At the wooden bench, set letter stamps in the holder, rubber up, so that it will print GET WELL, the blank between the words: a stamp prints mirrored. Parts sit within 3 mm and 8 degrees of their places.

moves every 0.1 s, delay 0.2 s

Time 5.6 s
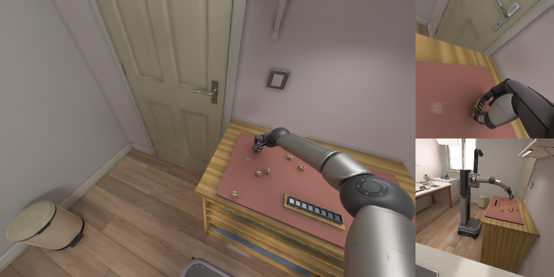C545 R558638370500600500491500600008t513524604i513553605m505536561r492534554e572569278 E523545

Rt500505499i500495499m500500497r500500498
Rt500503499i500496499
R498499499i500497499r500501499
R498498499t500502499i500498499m500500501
Rt500502500r500500501
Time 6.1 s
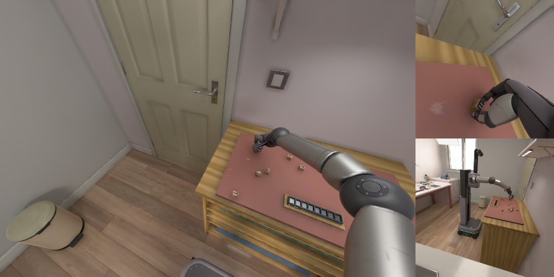C545 R558638370500600500491500600009t513524604i513553605m505537557r492534551e572569278 E523545

Rm500500502r500500502
Rt500506499i501494499m500500501r500500501
Rt501507498m500500499r500500499
Rm500500498
R499498499t500504499i500496499
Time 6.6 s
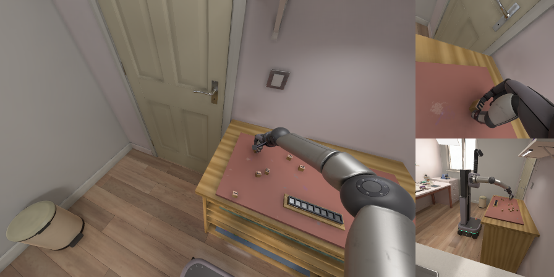C545 R558638370500600500491500600008t512524605i513553605m506537558r492535552e572568278 E523545

R499494499t500502500i500497499m499500500
R499487499500499499500m500500501r500500501
R500480496500497500500t500502500m500500502
R502474492499492500500i500498500m500500502r500500502
R505472485499485501500t500502500i500499500m500500502
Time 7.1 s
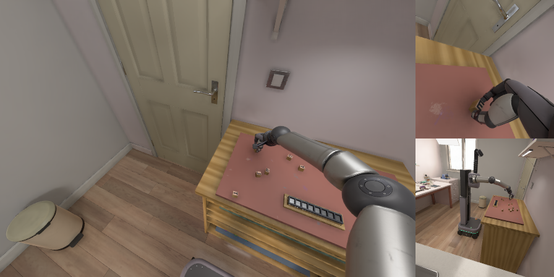C545 R558636370500600500491500600009t512523605i513553605m505537557r492534551e572567278 E523545

R507473479498477501500m500500502r500500502
R510479471497469501500
R512486465497462501500
R515493460496456501500t500501499m500500501e522521483
R516496456496452501500e517521487
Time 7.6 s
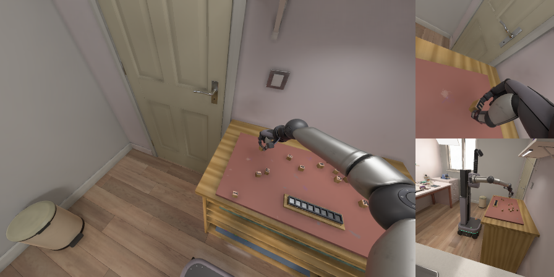C545 R561626362500600497463503593009t512523605i513553606m505536560r492534553e580565272 E523545

R517498453495448501500e510518492
R517499450495445500500e505511497
R518499447494442498500e502507498
R518500446495441497500
R518499446495441497500
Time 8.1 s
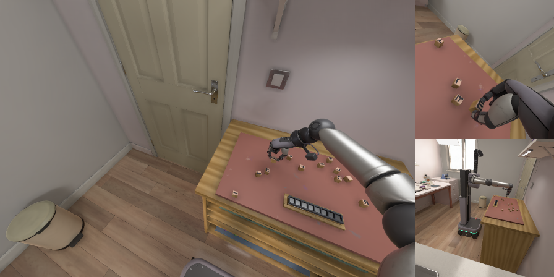C545 R568624343504600492411507545010t512523604i513553606m506536561r492534554e587572266 E523545

R518500446495442496500r500500501
R518499447496443495500
R517499448497445494500e513493483
R516500451497449494500
R515501455498453495500e513486479
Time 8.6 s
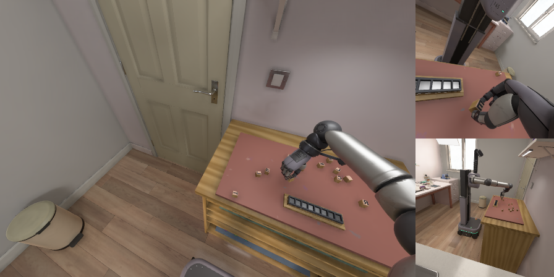C545 R576624321516599495408513463009t512523604i513553606m506536561r492534554e589571263 E523545

R513503461499459495500e511482479
R511504466499465496500e509482480
R508504474500473497500
R505504481500480498500
R503502489
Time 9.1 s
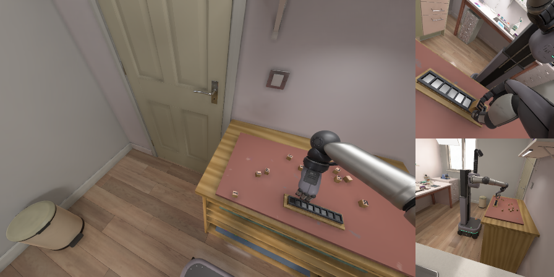C545 R582625304523597506448517416009t512523604i513553606m506536561r492534555e595566254 E523545

hold
hold
hold
R498505501497501500500
R497509503495502500500
R497512503
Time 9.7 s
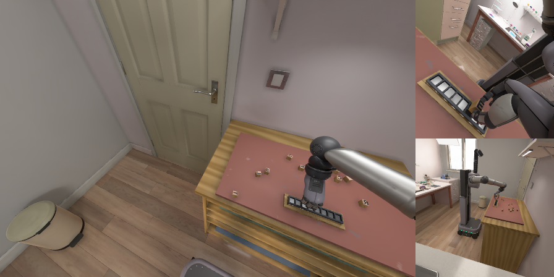C545 R584626301523597509460517410009t512523604i513553606m506536561r492534555e596564250 E523545

R498510502
R499508500
R499506499
R498504499501500501500
R498502498502500503500
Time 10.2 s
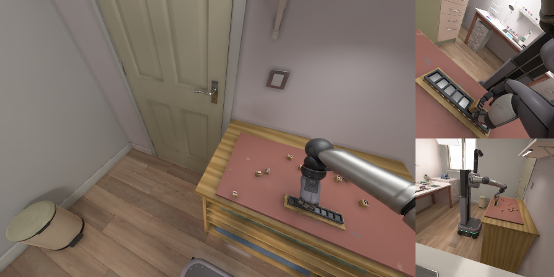C545 R583630301523597504459513410009t512523604i513553606m506536561r492534555e595566253 E523545

R500501497505499507500
R502501496508497511500
R502502497509497510500
R501502498507498507500
R500501499504499504500
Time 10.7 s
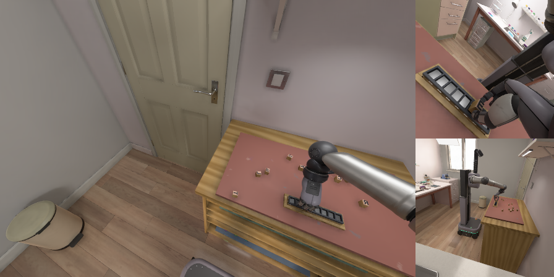C545 R583632301516598509459515410010t512523604i513553606m506536561r492534555e597567250 E523545

hold
Rt500502500
hold
hold
R499500499
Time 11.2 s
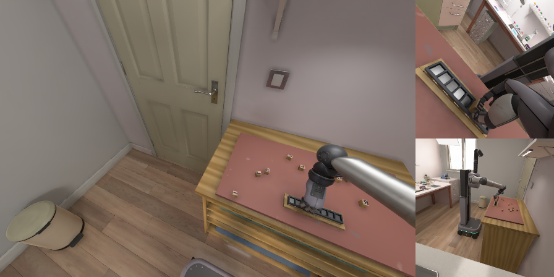C545 R584633301509598515459518410010t512523604i513553606m506536561r492534555e598568247 E523545

hold
R499501499
hold
R499500500
hold
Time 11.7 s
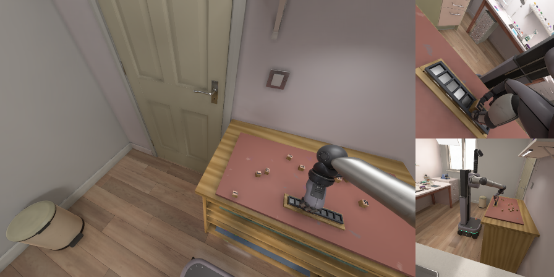C545 R584633301509598515459518410010t512523605i513553606m506536561r492534555e599568246 E523545

hold
R498500499501500500500
R498501499
R499502500498501501500
R500502501495501502500
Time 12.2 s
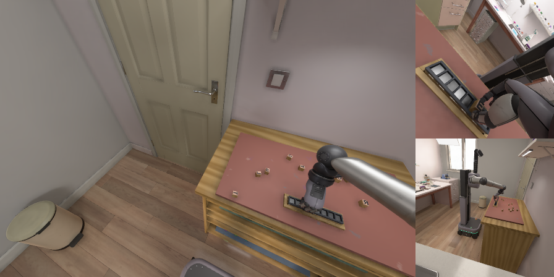C545 R584633301509598516459518410010t512523605i513553606m506536561r492534555e599568246 E523545

R500502502491500504500
R500501502489500505500
R500501503488500505500
R500501503489500505500
R500501502491500504500
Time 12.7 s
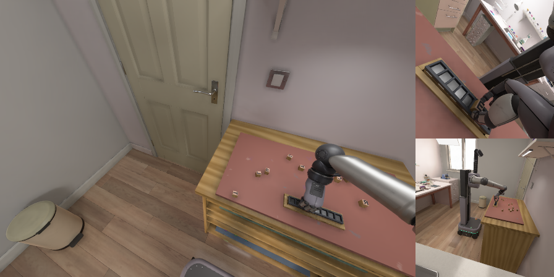C545 R584634301505600508458509410010t512522605i513552605m506536561r492534555e597569250 E523545

hold
hold
R499501499499500500500
hold
hold
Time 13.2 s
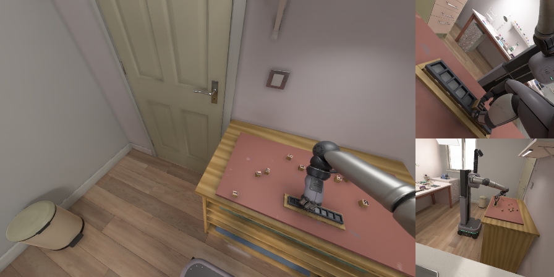C545 R584634301500600497458497409009t512523604i513553606m506536561r492534555e594570256 E523545

Rt500501500
Rt500501500i500501500
R499501500t500498500i500502500
R499500500t500497500i500503500
R499497500t500495500i500504500
R499492500t500491500i500509500
R497486502500502500500t501482500i500516500m500500501
R493481505500506500500i500517500r500499501
R484480514501516500500t501490500m500500501
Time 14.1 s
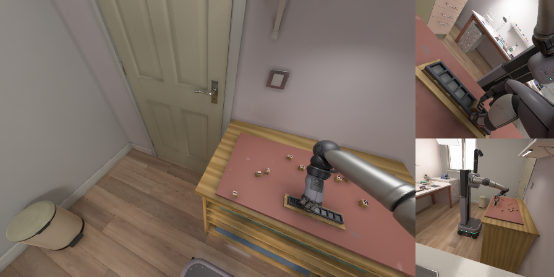C545 R584633301500600496458496409019t512516604i513560606m505536561r492534555e594570256 E523545

R474482524501526500500
R465488535501536499500t500499500
R457494543501544499500
R453499547501549499500
R451503549502551500500
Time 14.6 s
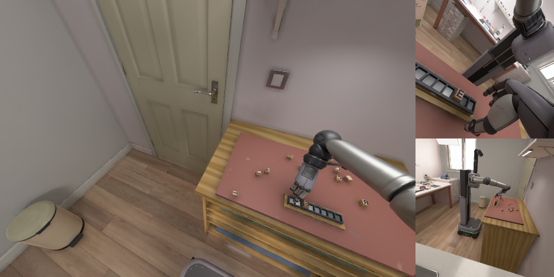C545 R575626310500600497431498427039t513504604i513575606m505536562r492533555e592568259 E523545

R453505547502550500500
R456507543502546499500
R463507535501538499500
R472506527501529499500
R483504516501517500500
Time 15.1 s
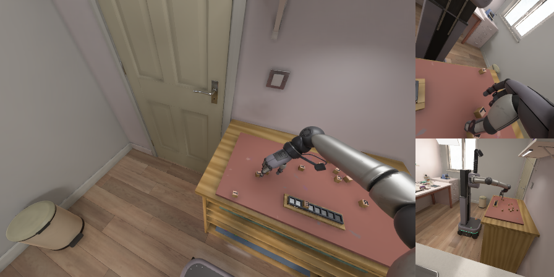C545 R557628330500600499401500489039t513504604i513575606m505536562r492533555e588568264 E523545

hold
hold
hold
hold
R498502500500501500500t500508500i500492500
R498504500t500512500i500489500
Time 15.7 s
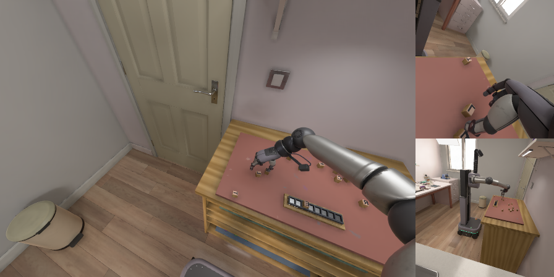C545 R551630336500600500400500509039t513504604i513575606m505536562r492533555e586568266 E523545

R498506500t500511500i500489500
R499506500t500501500i500499500
R499507500t500504499i500495499m500500499r500500499
R499507500t500502500i500497500m500500501r500501500
R499508499t500504500
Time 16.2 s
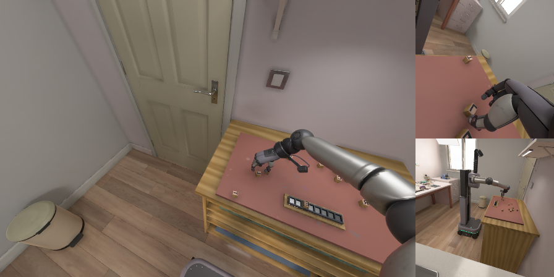C545 R551632336500600500400500510025t513513605i513565606m505536562r492533555e586569266 E523545

R499510499t500501500i500498500m500500501
R499510499t500507499i500493499m500500498r500500498
R498509500t500501500i499500500m499500500r500499500
R498505500i500501500
Rm500500501
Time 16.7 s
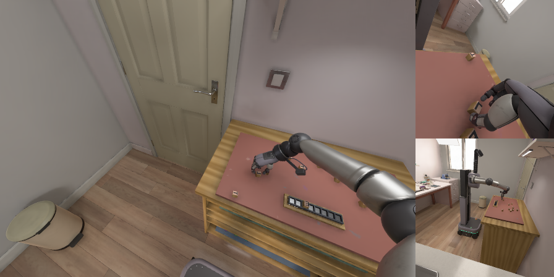C545 R551636336500600500400500510016t513519604i513558605m505536561r492534555e586570267 E523545

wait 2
R499500499t500504500i500496500
Rt500505500
Rt500505500i500496500
R499500500t500504500i500496500
Rt500503499i500496499
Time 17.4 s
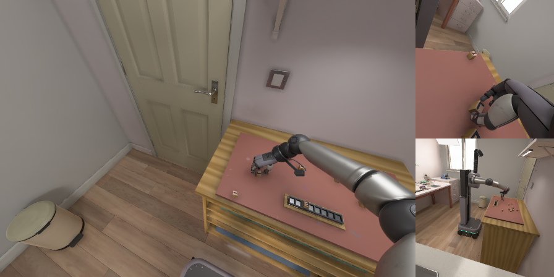C545 R551637336500600500400500510015t513520604i513558605m505536562r492533555e586571267 E523545

Rt500502500i500498500
Rt500503499i500497499
Rt500506499i501494499m500500498r500500498
Rm500500497
Rr500500497
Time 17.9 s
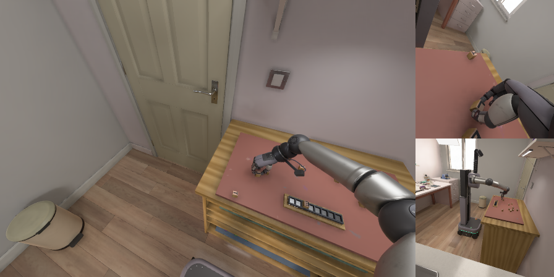C545 R551638336500600500400500510009t513524604i513555605m505536562r492533555e586571267 E523545

R499496499t500506499i500494499m500500497
R499491499i500494498m500500497r500500498
R501483497500497499500r500500498
R504476492499492499500t501505499i501495499m500500497r500500498
R511473483498481497500t501504499i501496499m500501498r500501498
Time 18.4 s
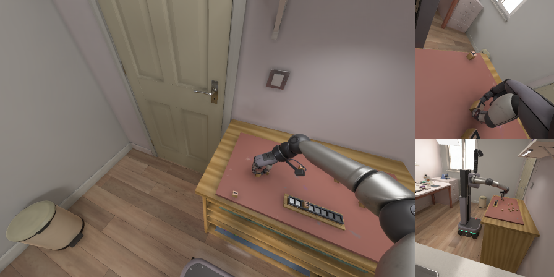C545 R551637336500600500400500510008t513525604i513553605m505536558r492533552e586571267 E523545

R519472472496467495500t501505499r500501499
R527477462495455492500t500504499i500496499m500500501r500501500e500490497
R532485454495446490500t500503499i500497499
R535494450496442488500r500500501
R536500449497442488500m500500501
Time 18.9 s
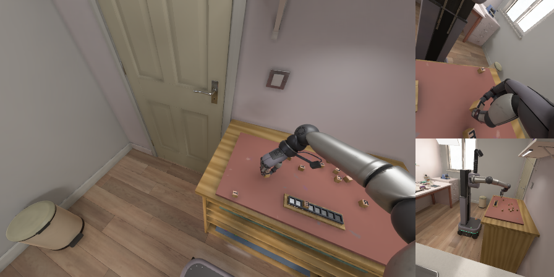C545 R557627328506600498403505477008t513525604i513553605m506537555r492534550e586566266 E523545

R532502454499448489500t501506499i501495499
R526503462500458491500t501507499i501494499m500500499r500501499
R517502474500471494500i501493499
R508501486500484497500t500506498i501493498r500501498
R502500494499493498500t500504499i501495499
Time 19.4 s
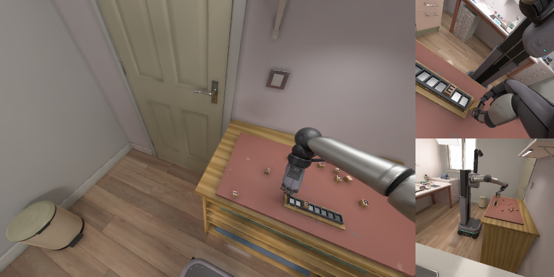C545 R572626309521598506448516416008t513525604i513554605m506537557r492535551e590560259 E523545

Rt500503499i500496499r500499500
Ri500497499m500500501r500499501
Rt500502499i500498499m500500502r500499502
R499500500t500502500m500500503r500500503
R500504501500501501500
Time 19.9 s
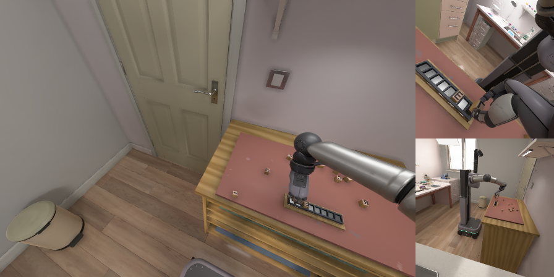C545 R574626305523597509461517410008t513524604i513554605m506537556r492535549e591559257 E523545

R500508501499502501500t500506499i501494499
R500510501t501507498i501493498m500500499r500500499
R499509500t500507498m500500498r500500498
R499507500t500505499i500495499
R498506499t500504499i500496499
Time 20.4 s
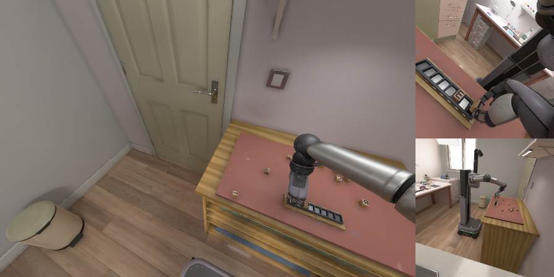C545 R574629305522597507459516410008t513525604i513553605m506537558r492535552e591560258 E523545

R498504499501500501500t500505499i500495499
R498502498502499503500i501496499
R500501497505498508500t500503499e511506485
R502502496508497512500i500497499m500500501r500500501
R502503497509498511500t500502500i500498500m500500502r500500502
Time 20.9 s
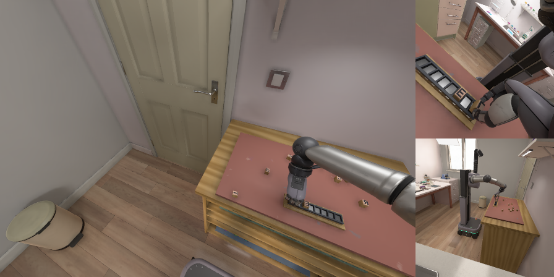C545 R574631305521597508459516410008t513525604i513554605m506537557r492535550e591561258 E523545

R502503498508498507500t501503500
R500501499t501507499i501495499
Rt501505499i501496499m500500499r500500499
Rt500504499i500497499m500500499r500500499
Rt500503499i500498499
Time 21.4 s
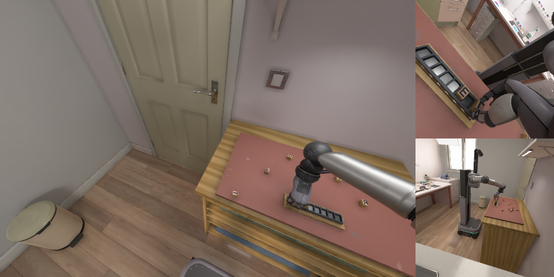C545 R575633305508598519460521411008t513524605i513554606m506536558r492535552e596564251 E523545

Rm500500501r500500501
Rt500502500i500499500
R499500499m499500502r500500502
R498501499t500503499i500498499
R499502500499500500500i500498499
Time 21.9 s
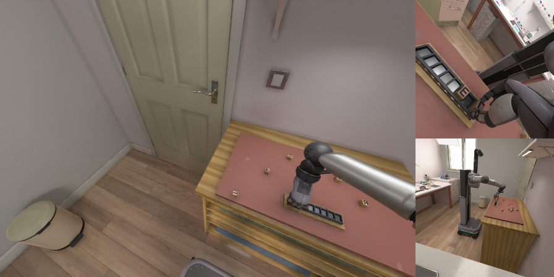C545 R575633305508598519460521411009t513524605i513554605m506536558r492535552e596564251 E523545

R499502501495500501500t500502499m500500501
R500502502492500503500t500504499i500498500
R500501502490500505500t501508498i501494499m500500499r500500499
R500501503489501505500t502513497i502490498m500500498r500500498
R500501503488500505500t501512497m500500497
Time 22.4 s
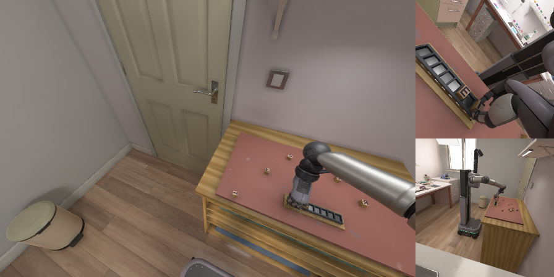C545 R575633305507599515460517410009t513523604i513553605m505536560r492535553e595565253 E523545

R500501503489500504500t501509498i501493498r500500498
R500501502493500503500t501506498i500495498m500500497r500500498
R499501501496500502500t501505499i500497499
Rt501504499i500498499m500501499
Rm500500501r500500501
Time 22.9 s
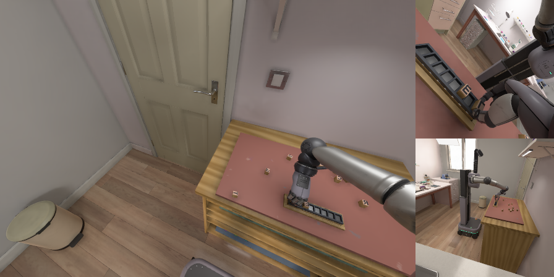C545 R575634306500600500459500409007t513525604i513553605m505536556r492535550e591567260 E523545

Ri500497499m500500502
Rt501507499i501494499
Rt501510498i501491498m500501499r500501499
Rt501508498i501493498m500500499
R499500499t500502499i500498499r500500499
R499500499500500499500t500499500i500501500m500499501r500499501
Rt500498500i500503500m500500501
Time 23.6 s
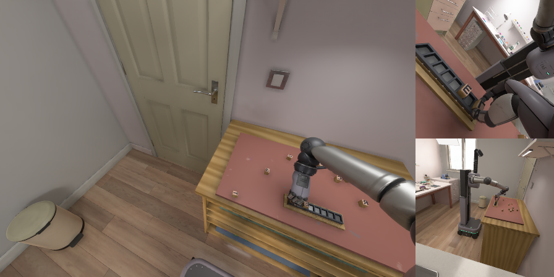C545 R575634306499600498459498409008t513524604i513553605m505537556r492535550e591568261 E523545

R499499500t500497500i500504500
R499496500t500496500i500505500
R498491500t500488500i500512500m500500502r500500502
R496486500501502500500t500483500i500517500m500500504r500500503
R491483500501505500500m500500505r500499504
R481482502500513500500i500509500
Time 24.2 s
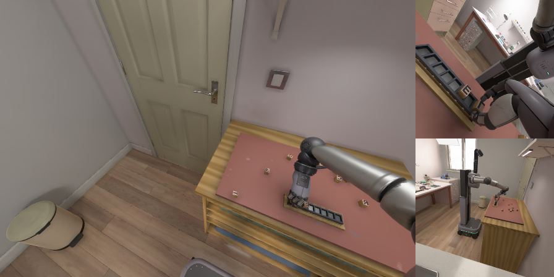C545 R575633306500600498459498409017t513519604i513560605m505537557r492534551e591567260 E523545

R470484504500522500500r500500502
R457488506500532500500m500500501e503496494
R447493507500540500500e505499492
R440496508500545500500
R436499509501549500500
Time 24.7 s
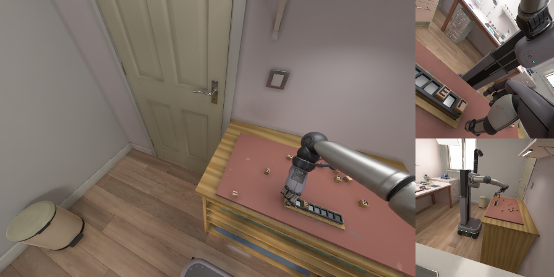C545 R567627307500600499440499420039t513504604i513574605m505537562r492534555e591564259 E523545

R434501509501550500500
R434503508501549500500
R438505508500546501500
R445507507500541501500
R456507506501533501500
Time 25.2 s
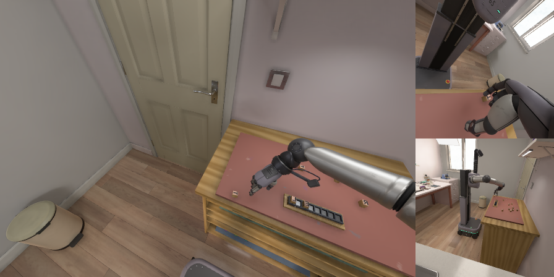C545 R541627311501600500403501477039t513504604i513575605m505536562r492534556e592561256 E523545

R467506504501524501500
R480504502501515501500
hold
hold
hold
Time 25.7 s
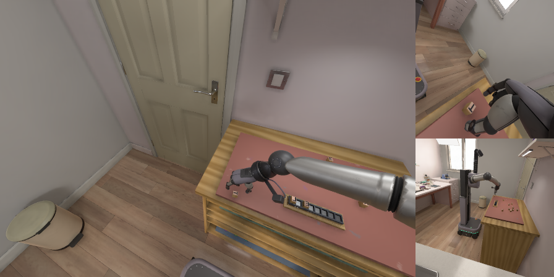C545 R524630313500600500402500522039t513504604i513575605m505536562r492534556e589555259 E523545

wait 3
R499500500
hold
hold
R499506500t500509500i500491500
R499513500500500499500t500513500i500487500
R499517500i500488500e500511506
R499517501t500510500i500488500e500512506
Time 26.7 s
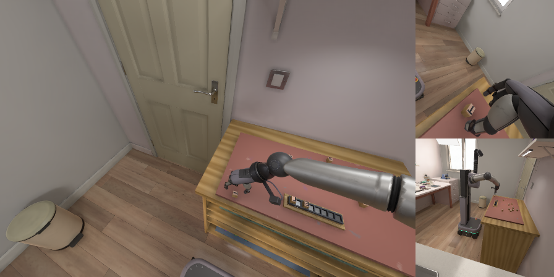C545 R523630314500600500403500524037t513505604i513573605m505536562r492534556e588554259 E523545

R499514500t500508500i500493500e500509504
R499511500t500508500
Rt500503500i500496500
Rt500503500
Rt500503499i500495499m500500499r500500499
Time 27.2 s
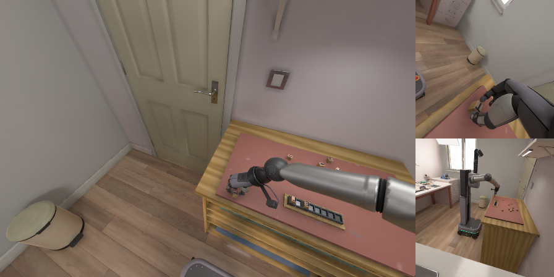C545 R523637314500600500403500524013t513521605i513557605m505536562r492534556e588558261 E523545

Rt500502500i500499500m500500501r500499500
Rt500503499i500496499m500500499
Rt500506498i501493498m500500498r500500498
hold
Rt500506499m500500497
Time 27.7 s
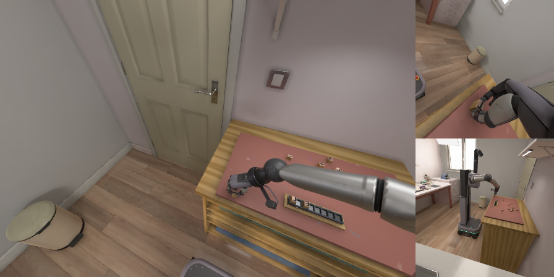C545 R523638314500600500403500524009t513524604i513554605m505536562r492533555e588558261 E523545

R499497500m500500497r500500498
R499491500r500500498
R503484499499498500500m500500497r500500498
R509477497499495500500
R523473494498488499500m500500497r500500498
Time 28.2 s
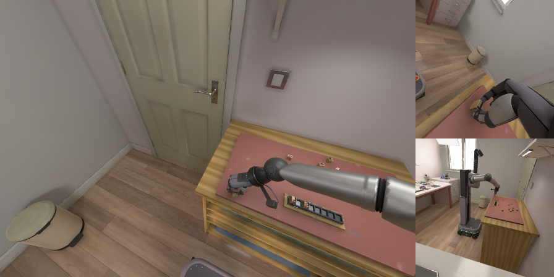C545 R523636314500600500403500524008t513524604i513553605m505537558r492534552e588558261 E523545

R539472490497479497500
R555477486496470496500
R568484483495463495500m500501499r500501499
R578491480495457494500
R585496479496453493500
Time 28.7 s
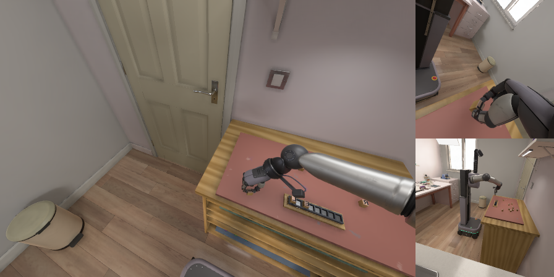C545 R538626310504600497400504498008t513524604i513553605m506537554r492534550e592557255 E523545

R588499477496452492500e506505492
R588500477497452491500r500501499e506504491
R584502477498455491500e507503488
R577503479499458491500e507502486
R565504482499465492500
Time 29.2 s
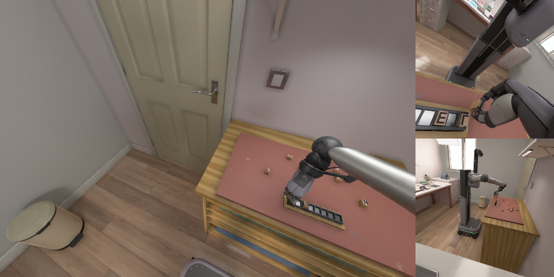C545 R574625301516599500424512436008t513524604i513553605m506538554r492535549e595560250 E523545

R550503486500472494500
R533502490500481496500
R517501495
R506501498500496498500
hold
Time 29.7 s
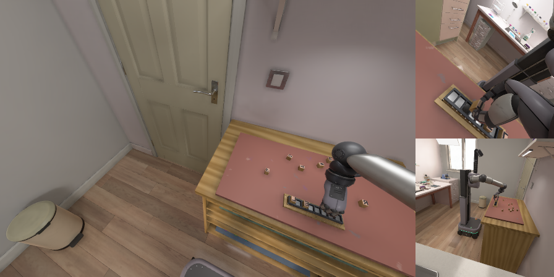C545 R597626295522597508458517411008t513524604i513553605m506538554r492536548e598560244 E523545

Rt501506498
hold
hold
R499504500501501499500
R499508500502502499500
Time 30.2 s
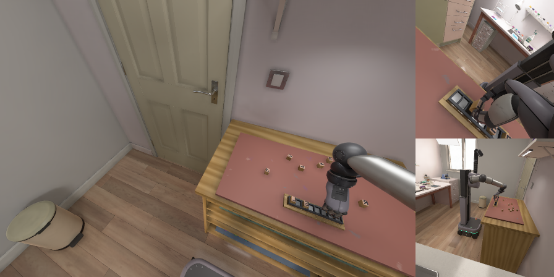C545 R598627295523597509460517410008t513524604i513553605m506538554r492536548e598560244 E523545

R499511499502503500500
R499510499502502500500
R499508499
R498506500
R498504500501500501500
